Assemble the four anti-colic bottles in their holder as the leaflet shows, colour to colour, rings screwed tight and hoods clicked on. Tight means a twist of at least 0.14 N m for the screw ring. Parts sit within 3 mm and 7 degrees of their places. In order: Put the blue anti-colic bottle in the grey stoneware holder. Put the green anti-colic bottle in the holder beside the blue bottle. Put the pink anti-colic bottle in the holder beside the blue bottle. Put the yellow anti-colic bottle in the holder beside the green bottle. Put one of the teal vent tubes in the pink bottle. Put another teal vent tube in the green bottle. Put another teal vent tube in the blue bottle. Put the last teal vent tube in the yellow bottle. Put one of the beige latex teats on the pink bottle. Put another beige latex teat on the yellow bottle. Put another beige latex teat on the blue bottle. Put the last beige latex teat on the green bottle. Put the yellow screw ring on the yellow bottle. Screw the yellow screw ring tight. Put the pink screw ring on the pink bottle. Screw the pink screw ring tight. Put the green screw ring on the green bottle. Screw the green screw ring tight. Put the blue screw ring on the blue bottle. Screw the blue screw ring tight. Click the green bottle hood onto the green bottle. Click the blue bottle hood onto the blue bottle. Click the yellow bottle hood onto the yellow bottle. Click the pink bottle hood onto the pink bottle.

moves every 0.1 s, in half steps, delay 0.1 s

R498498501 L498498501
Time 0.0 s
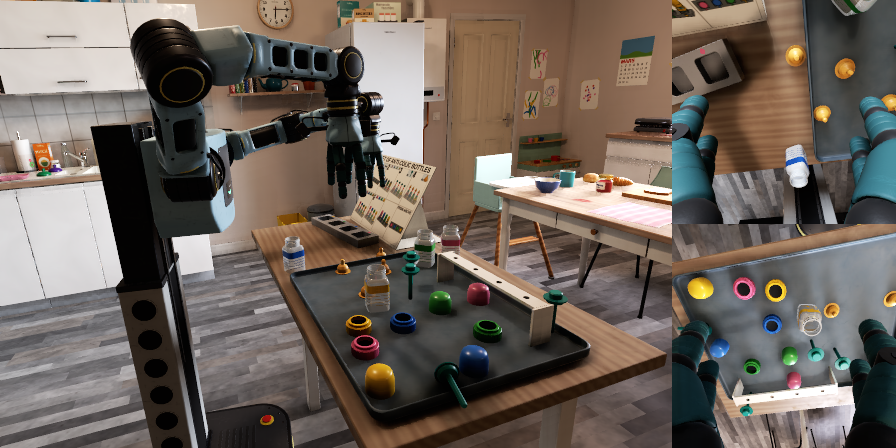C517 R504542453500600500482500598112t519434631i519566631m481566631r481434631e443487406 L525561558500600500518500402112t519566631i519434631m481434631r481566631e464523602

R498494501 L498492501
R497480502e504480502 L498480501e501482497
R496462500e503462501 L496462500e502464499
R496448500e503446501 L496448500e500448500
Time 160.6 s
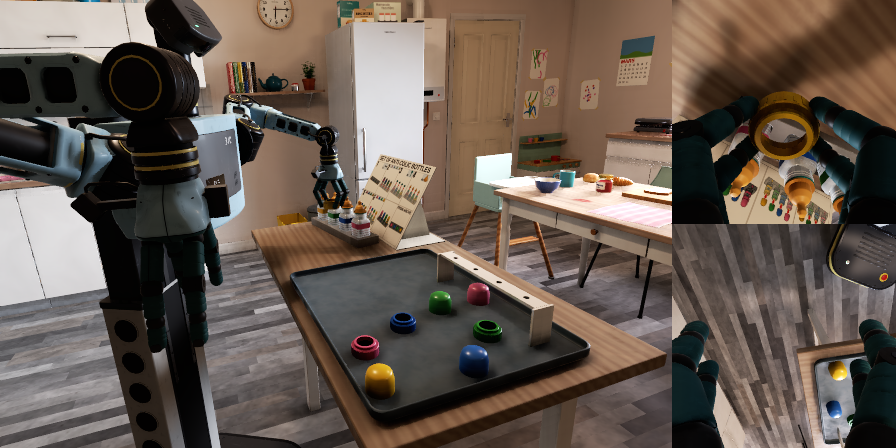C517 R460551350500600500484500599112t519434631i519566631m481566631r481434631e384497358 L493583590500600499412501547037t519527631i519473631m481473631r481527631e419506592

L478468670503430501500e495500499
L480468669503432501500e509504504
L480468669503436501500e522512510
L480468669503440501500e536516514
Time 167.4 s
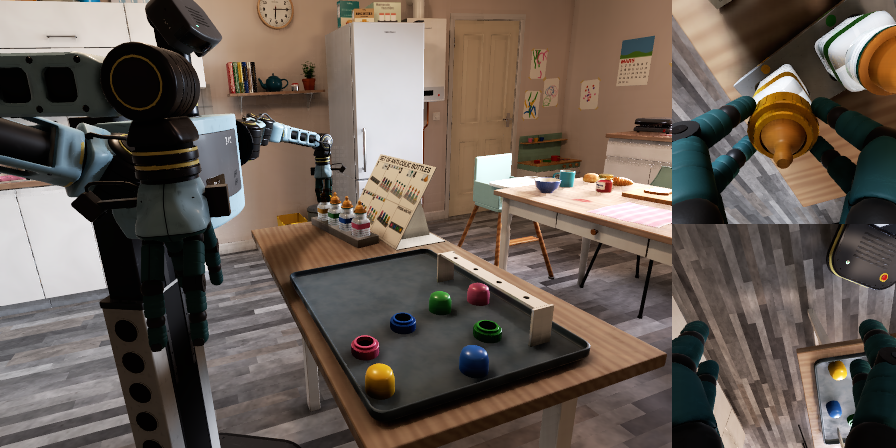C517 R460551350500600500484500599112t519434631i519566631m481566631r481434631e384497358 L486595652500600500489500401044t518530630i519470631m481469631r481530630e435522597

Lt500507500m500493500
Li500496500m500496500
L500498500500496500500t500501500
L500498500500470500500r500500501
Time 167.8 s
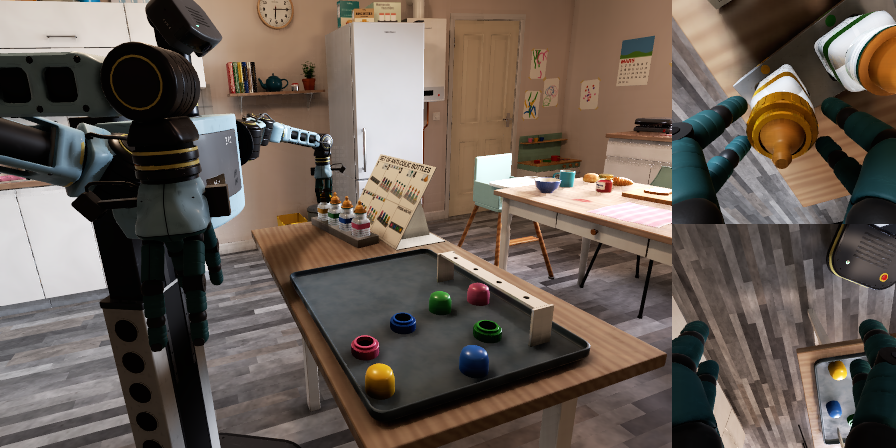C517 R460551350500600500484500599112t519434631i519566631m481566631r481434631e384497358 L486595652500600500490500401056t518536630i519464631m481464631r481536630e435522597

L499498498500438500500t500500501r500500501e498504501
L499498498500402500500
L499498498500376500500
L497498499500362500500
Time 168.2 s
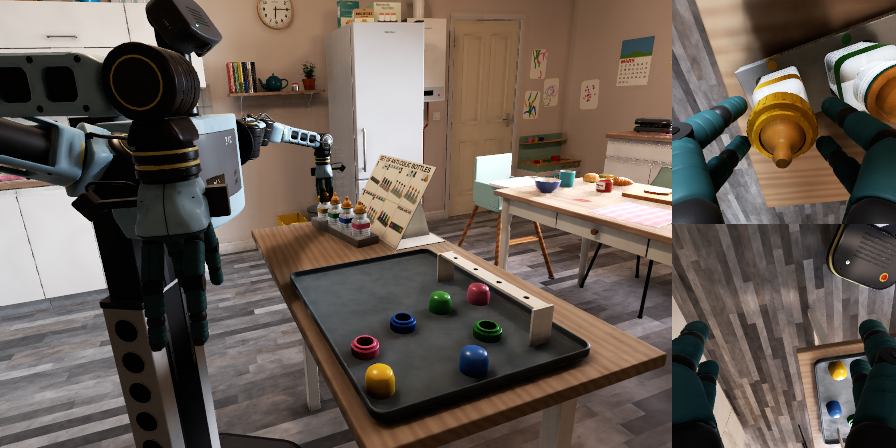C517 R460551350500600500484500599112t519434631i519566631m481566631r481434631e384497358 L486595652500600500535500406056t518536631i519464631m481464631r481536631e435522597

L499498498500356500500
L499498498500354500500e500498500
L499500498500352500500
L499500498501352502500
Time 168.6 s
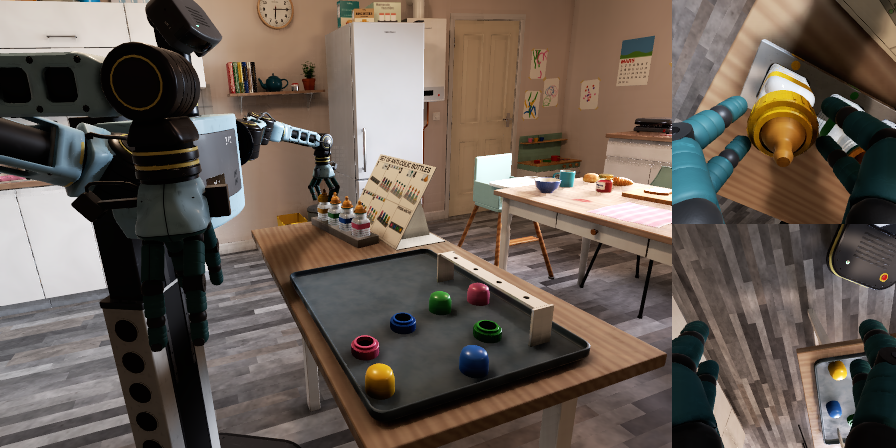C517 R460551350500600500484500599112t519434631i519566631m481566631r481434631e384497358 L486595652500600500592500462056t518536631i519464631m481464631r481536631e436521597

L499498498501352502500
L499498498500352500500e501500502
L499498498500352500500
L499498498500352500500
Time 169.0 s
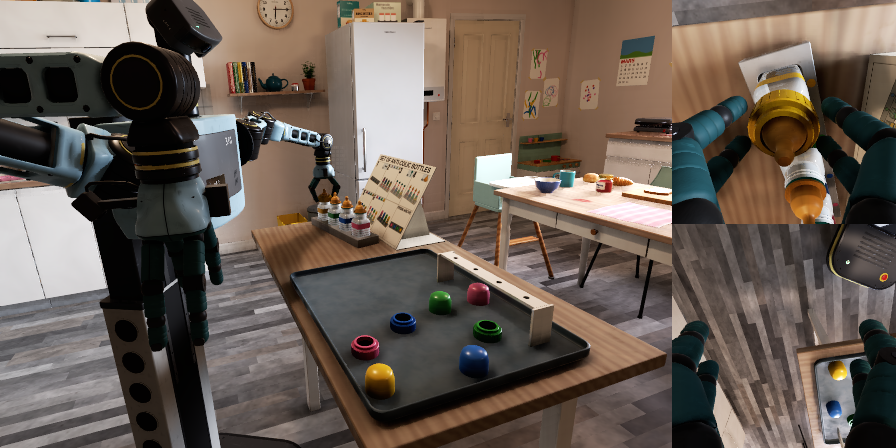C517 R460551350500600500484500599112t519434631i519566631m481566631r481434631e384497358 L486595652500600500590500543056t518536631i519464631m481464631r481536631e436521597

L497498499500352500500
L500498500500350500500
L499498498500350500500
L500498500500352500500e505498501
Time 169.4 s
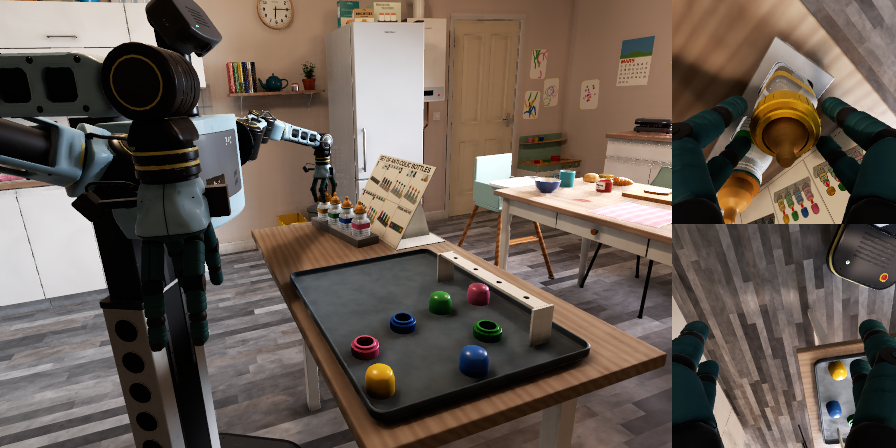C517 R460551350500600500484500599112t519434631i519566631m481566631r481434631e384497358 L486595652500600500527500596056t518536631i519464631m481464631r481536631e436519597

L499500498500356500500
L497500499498378501500
L499500498498406501500t500494500i500506501m500506501r500494500
L499498498500442500500t500488500i500512501m500512501r500488500
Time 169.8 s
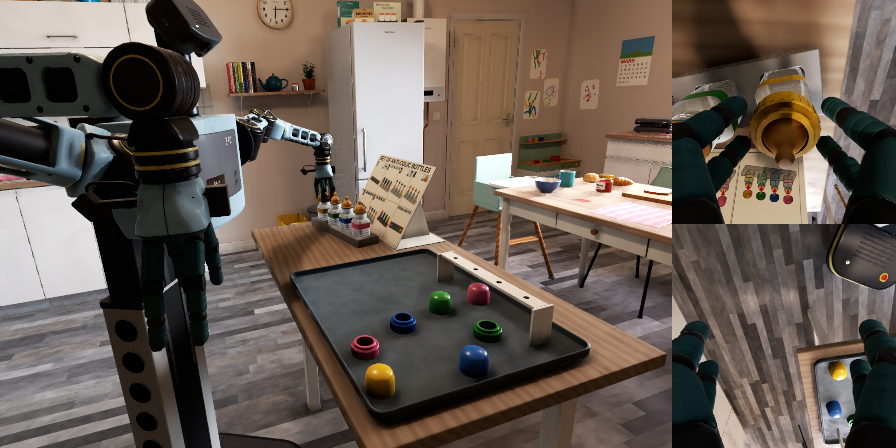C517 R460551350500600500484500599112t519434631i519566631m481566631r481434631e384497358 L486595652500600499457501590054t518535631i519465631m481464631r481535631e437519597

Lt500488499i500512500m500512500r500488499
Lt500488500i500512500m500512500r500487500
Lt500498499i500504499m500504499r500496499
Lt500494498i500511497m500510497r500491497
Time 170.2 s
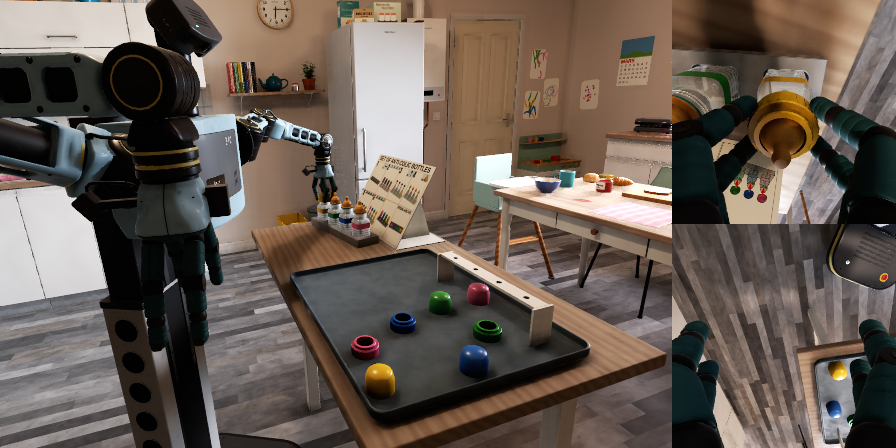C517 R460551350500600500484500599112t519434631i519566631m481566631r481434631e384497358 L486595652500600500446500584040t518527632i519472632m481471632r481528632e437518597

Lt500490496i500517494m500517494r500485495
Lr500484495
hold
Li500515496m500515496
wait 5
L497496499
hold
hold
L499498498
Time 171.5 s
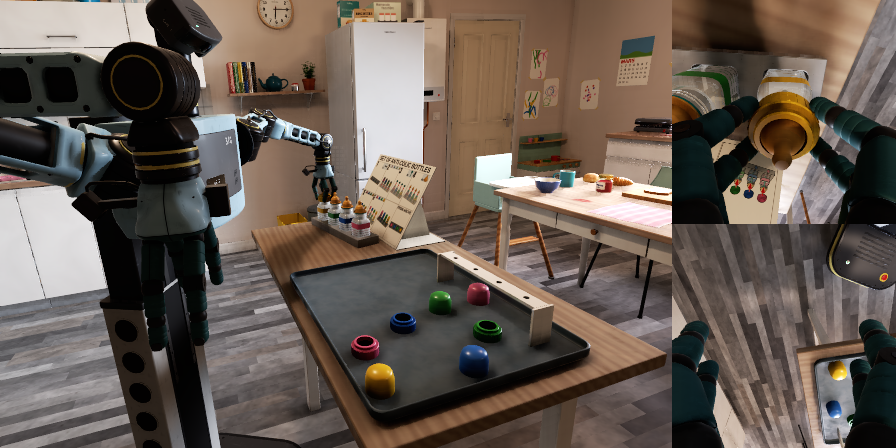C517 R460551350500600500484500599112t519434631i519566631m481566631r481434631e384497358 L486595652500600500446500584038t518527631i519473631m481473631r481527631e437518597

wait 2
L499498498500530500500
L499498498500562500500e498506501
L499498498500600500500
L499498498500624500500
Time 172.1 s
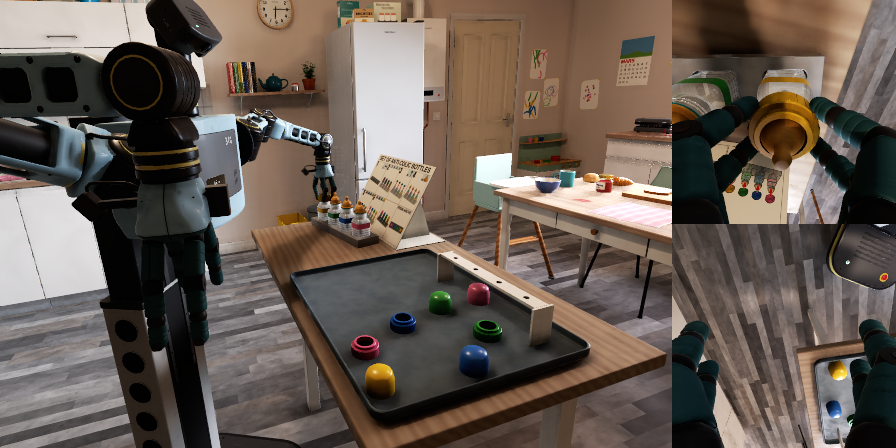C517 R460551350500600500484500599112t519434631i519566631m481566631r481434631e384497358 L486595652500600500464500593037t518527631i519473631m481473631r481527631e437519597

L499498498500640500500
L499500498500646500500e495508499
L499500498500648500500
L499500498500648500500
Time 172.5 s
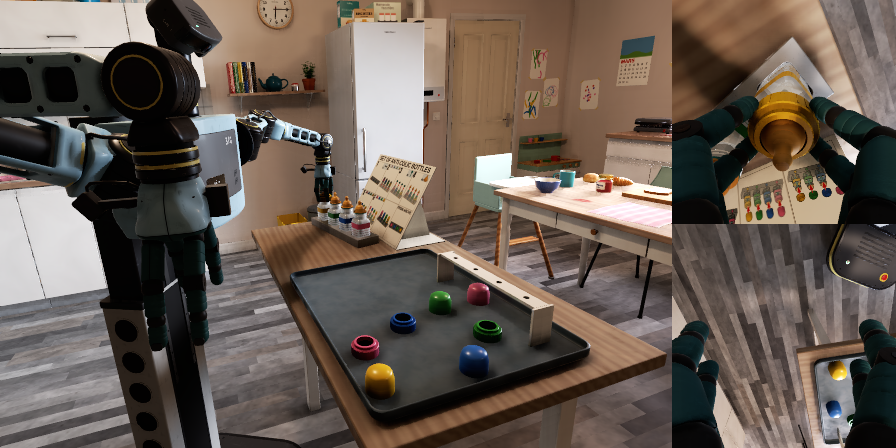C517 R460551350500600500484500599112t519434631i519566631m481566631r481434631e384497358 L486595652500600500540501592037t519527631i519473631m481473631r481527631e436520597

L499498498500648500500
L499498498500648500500
L499498498499648498500e493508500
L499498498499648498500
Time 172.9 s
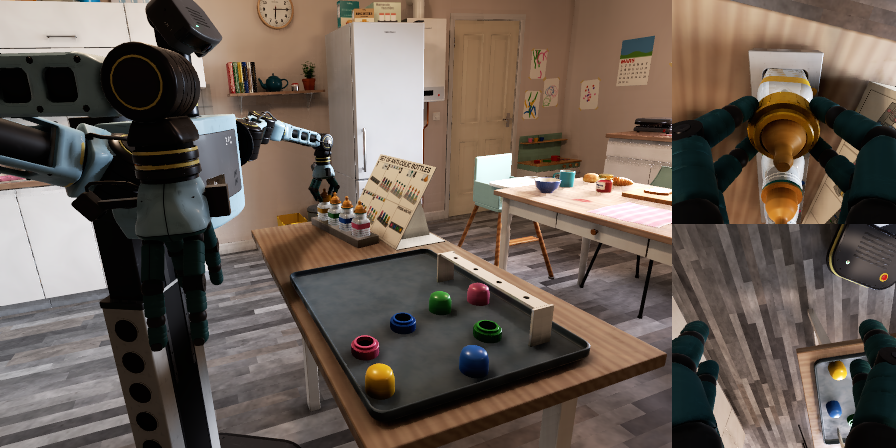C517 R460551350500600500484500599112t519434631i519566631m481566631r481434631e384497358 L486595652499600500595501532037t519527631i519473631m481473631r481527631e436521597

L499500498499648498500
L499500498501648497500
L499500498501648497500
L499498498500650500500e496508500
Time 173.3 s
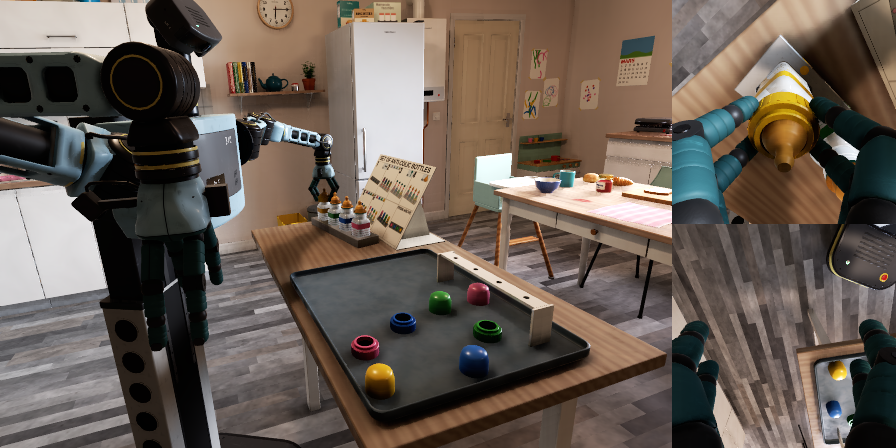C517 R460551350500600500484500599112t519434631i519566631m481566631r481434631e384497358 L486595652500600500587500451037t519527631i519473631m481473631r481527631e435521597

L499498498500650500500
L499498498500644500500
L499498498499622498500
L499498498499594498500t500493498i500512497m500512497r500488497
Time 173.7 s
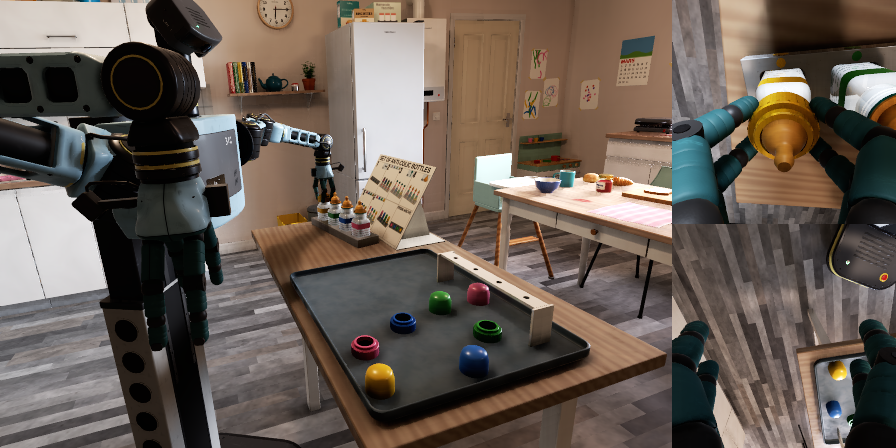C517 R460551350500600500484501599112t519434631i519566631m481566631r481434631e384497358 L486595652500600500522500403037t519527631i519473631m481473631r481527631e435522597

L499498498499558498500t500498499i500504499m500504499r500496499
Lt500501500i500499500m500499500r500501500
Lt500503500i500497500m500497500r500503500
Lt500505500i500495500m500495500r500505500
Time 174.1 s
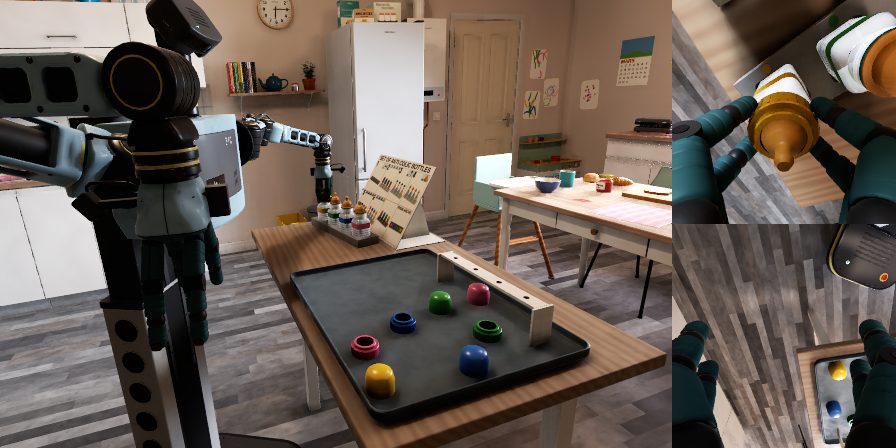C517 R460551350500600500484501599112t519434631i519566631m481566631r481434631e384497358 L486595652501600500489500401041t519528630i519471631m481471631r481528631e435522597

Lt500508500i500492500m500492500r500508500
hold
Li500496500m500496500r500504500
L499498498500496500500
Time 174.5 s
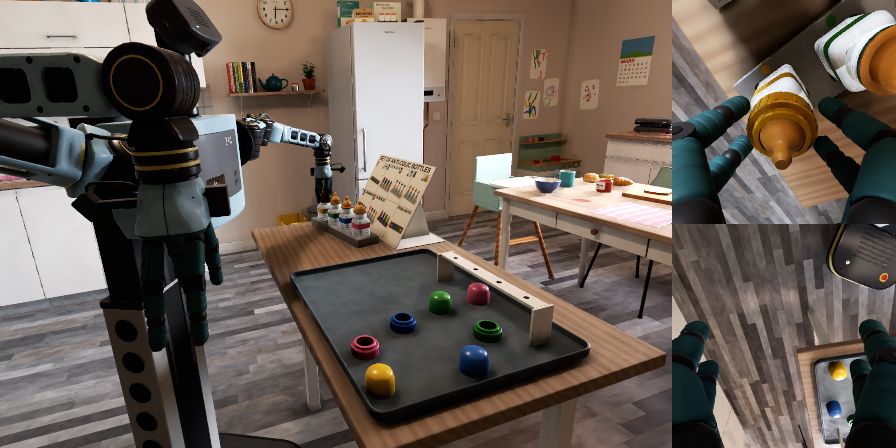C517 R460551350500600500484500599112t519434631i519566631m481566631r481434631e384497358 L486595652501600500489500401055t519536630i519464631m481464631r481535631e435522597

L499498498500470500500
L499498498500438500500
L499500498500402500500e498504501
L499500498501376502500
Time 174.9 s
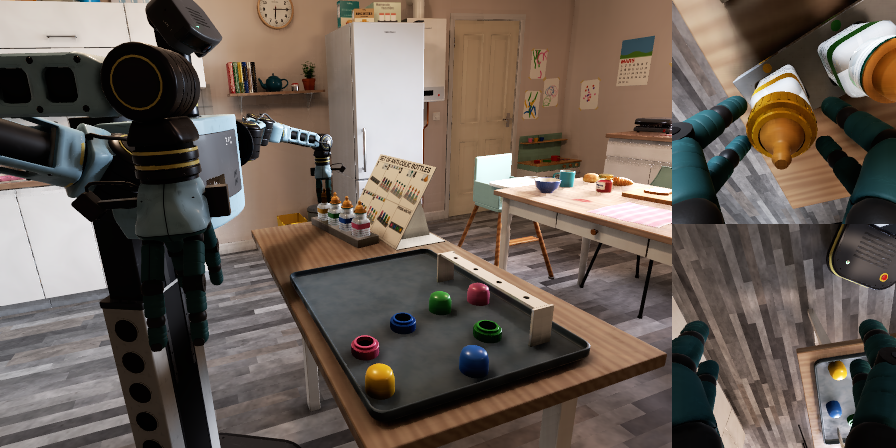C517 R460551350500600500484500599112t519434631i519566631m481566631r481434631e384497358 L486595652501600500509500400056t519536630i519464631m481464631r481536631e435522597

L500498500500362500500
L500498500500356500500
L499498498500352500500
L497498499500352500500
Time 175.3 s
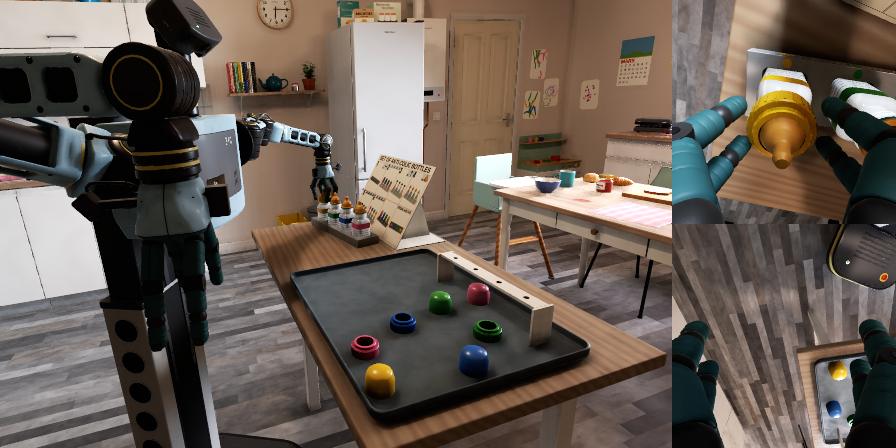C517 R460551350500600500484500599112t519434631i519566631m481566631r481434631e384497358 L486595652500600500576500435056t519536630i519464631m481464631r481536631e435521597

L499498498500352500500e500498500
L499498498500352500500
L499498498500352500500
L499500498500352500500
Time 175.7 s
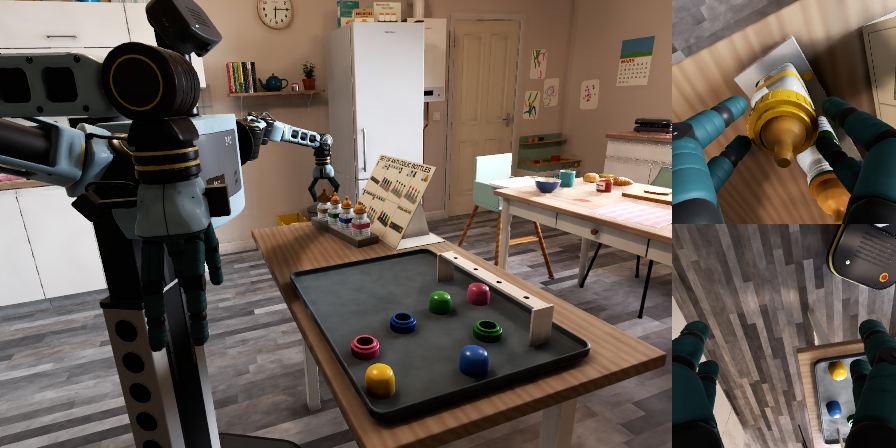C517 R460551350500600500484500599112t519434631i519566631m481566631r481434631e384497358 L486595652500600500599500513056t519536630i519464631m481464631r481536631e436521597

L499498498500352500500
L499498498500352500500e504500502
L499498498498352501500
L498498501498352501500
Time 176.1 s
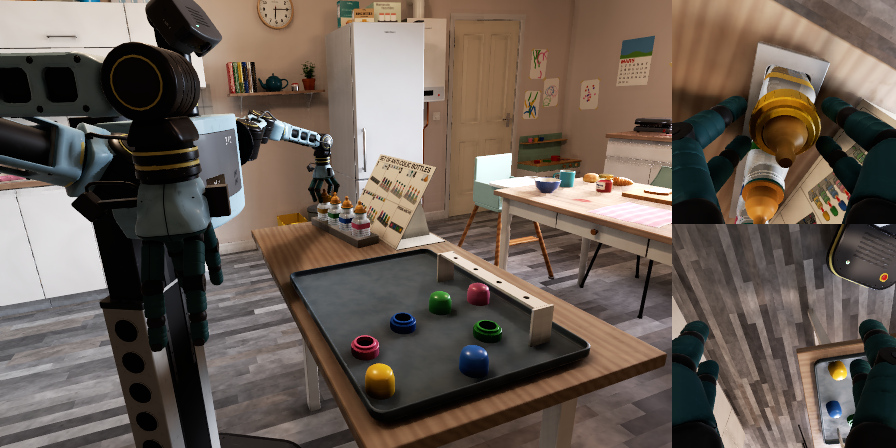C517 R460551350500600500484500599112t519434631i519566631m481566631r481434631e384497358 L486595652500600500556500583056t519536630i519464631m481464631r481536631e436520597

L500500500500352500500
L499500498500356500500
L499498498500376500500e500498500
L499498498500404500500t500494500i500506500m500506500r500494500
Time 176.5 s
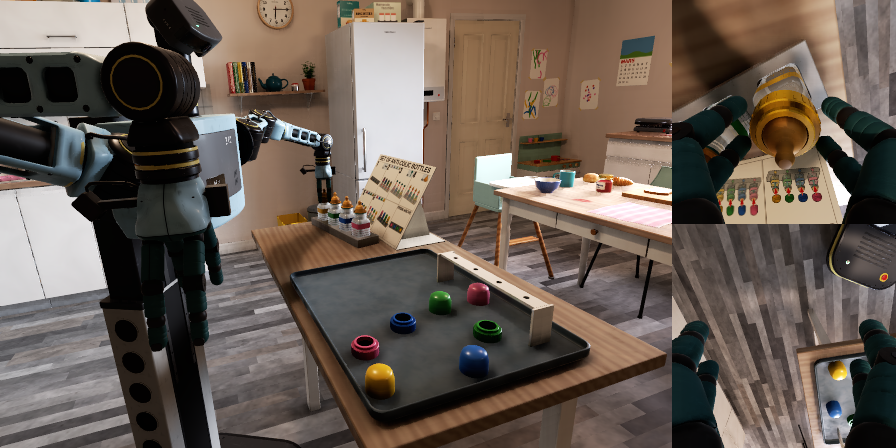C517 R460551350500600500484501599112t519434631i519566631m481566631r481434631e384497358 L486595652500600500477500597056t519536630i519464631m481464631r481536631e437519597

L499498498500442500500t500488500i500512500m500512500r500488500
Lt500488500i500512500m500512500r500488500
Lt500489500i500512500m500512500r500488500
Lt500499500i500503499m500502499r500498499
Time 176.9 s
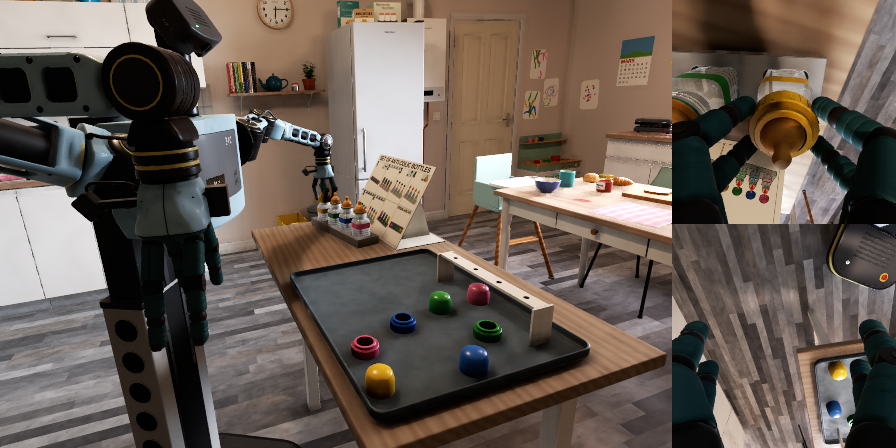C517 R460551350500600500484500599112t519434631i519566631m481566631r481434631e384497358 L486595652500600500446500584039t519527631i519472631m481472631r481528631e437519597

Lt500496498i500509497m500509497r500492497
Lt500492497i500516495m500515495r500485495
Lt500490498m500516496
L499498498500504500500t500492498i500512497m500512497r500487497
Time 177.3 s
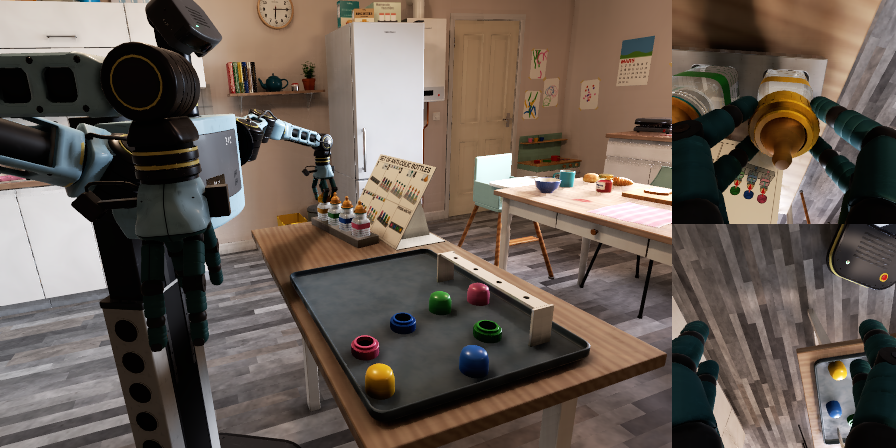C517 R460551350500600500484500599112t519434631i519566631m481566631r481434631e384497358 L486595652500600500446500584038t519527630i519473631m481473630r481527631e437519597

L499498498500530500500t500495499i500509498m500509498r500490498
L499498498500562500500
L499498498500598500500
L499498498500624500500t499494499i500510498m500510498
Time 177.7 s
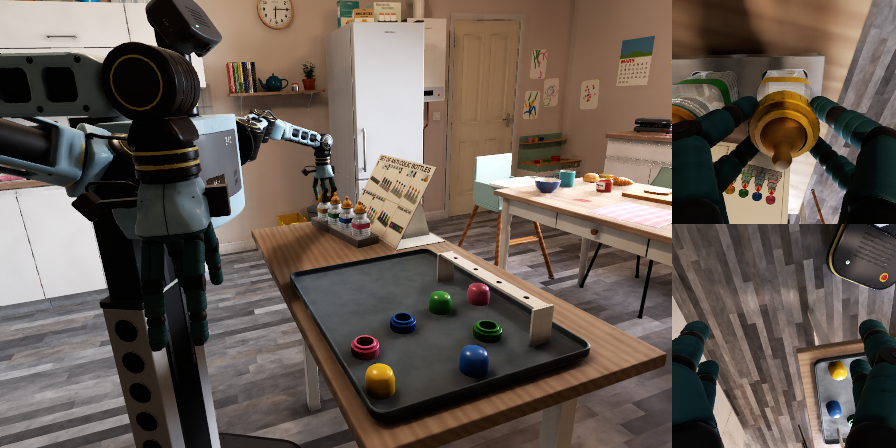C517 R460551350500600500484500599112t519434631i519566631m481566631r481434631e384497358 L486595652500600500464500593038t519527630i519473631m481473630r481527631e437519597

L499498498500638500500t499492498i500512497m500511497r500487497e496508500
L499500498500646500500t500491498i500514496m500513497r500485496
L499500498500648500500i500515496m500514496
L499500498500648500500t500491498r500485496
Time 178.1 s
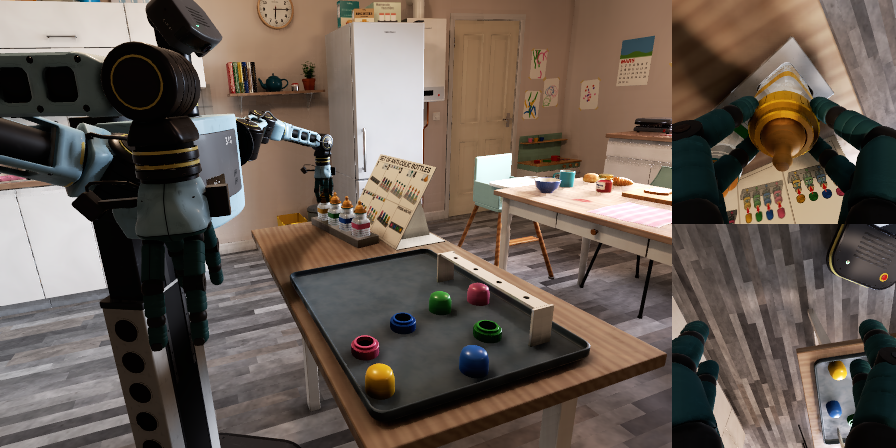C517 R460551350500600500484500599112t519434631i519566631m481566631r481434631e384497358 L486595652500600500540500592037t519527630i519473631m481473631r481527631e436520597

L499498498500648500500
L499498498500648500500e493508500
L499498498499648498500
L499500498499648498500
